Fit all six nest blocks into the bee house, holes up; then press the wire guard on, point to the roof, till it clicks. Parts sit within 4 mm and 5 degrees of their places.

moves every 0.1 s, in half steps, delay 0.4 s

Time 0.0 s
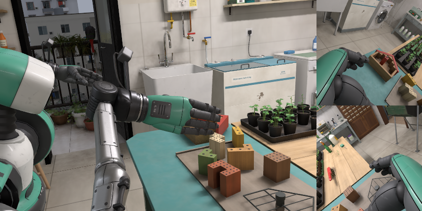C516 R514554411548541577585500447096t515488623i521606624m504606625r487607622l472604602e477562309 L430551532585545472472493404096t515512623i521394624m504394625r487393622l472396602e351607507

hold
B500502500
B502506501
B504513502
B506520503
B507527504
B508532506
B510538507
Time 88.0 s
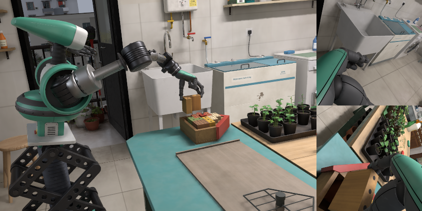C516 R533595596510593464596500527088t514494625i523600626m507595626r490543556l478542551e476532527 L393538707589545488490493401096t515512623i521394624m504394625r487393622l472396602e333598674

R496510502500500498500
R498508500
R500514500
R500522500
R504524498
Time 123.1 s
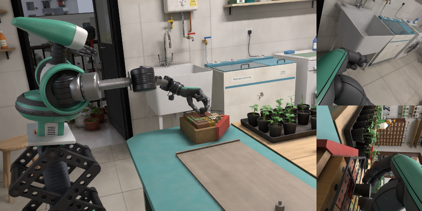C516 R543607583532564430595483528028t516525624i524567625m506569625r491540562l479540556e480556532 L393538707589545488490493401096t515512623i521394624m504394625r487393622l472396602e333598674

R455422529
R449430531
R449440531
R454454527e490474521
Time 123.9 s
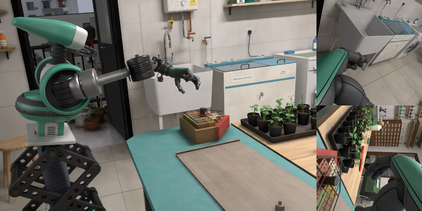C516 R529581593532564430594483528059t515510624i524584625m507584625r490540566l479539559e478543537 L393538707589545488490493401096t515512623i521394624m504394625r487393622l472396602e333598674

R500500498
hold
hold
hold
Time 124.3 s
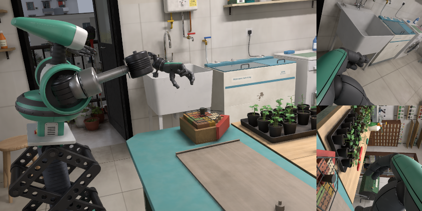C516 R526578595532563430594483528059t515510624i524584625m507584625r490540566l479539559e477541538 L393538707589545488490493401096t515512623i521394624m504394625r487393622l472396602e333598674

hold
hold
hold
R500500500
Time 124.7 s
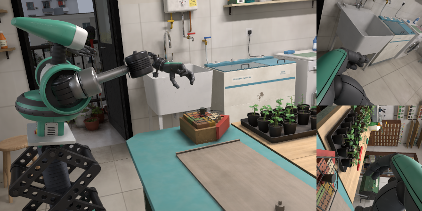C516 R525578595532563430595483528059t515510624i524584625m507584625r490540566l479539559e477541538 L393538707589545488490493401096t515512623i521394624m504394625r487393622l472396602e333598674

hold
hold
hold
hold
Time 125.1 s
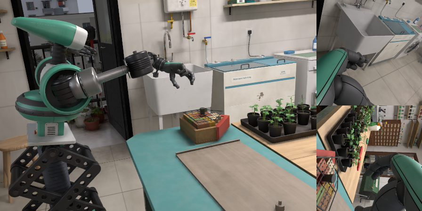C516 R525578595532563430595483528059t515510624i524584625m507584625r490540566l479539559e477541538 L393538707589545488490493401096t515512623i521394624m504394625r487393622l472396602e333598674

done
